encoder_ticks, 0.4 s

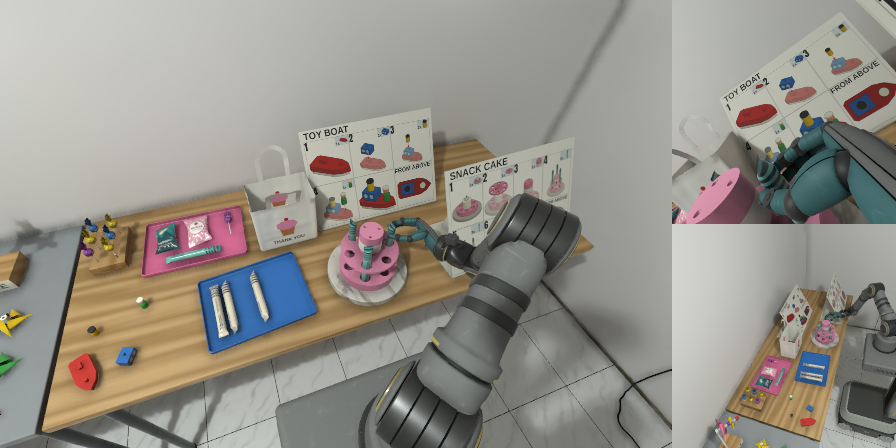R joints 58 54 6 103 90 73 -70, 467 -175 152, 39 90 -19, 91 -40 -6, 17, tips 13 24 104, 18 51 105, 3 54 105. Torso joints 564. Base. Camera 14 132 774, 63 -22 -75, -33 -94 0
2706,2663,2120,3217,3070,2877,1252,17,13,24,104,18,51,105,3,54,105,564,0,0,2048

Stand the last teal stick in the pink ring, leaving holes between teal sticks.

2716,2656,2130,3264,3130,2849,1208,2,14,28,103,18,47,104,3,53,105,564,0,0,2048
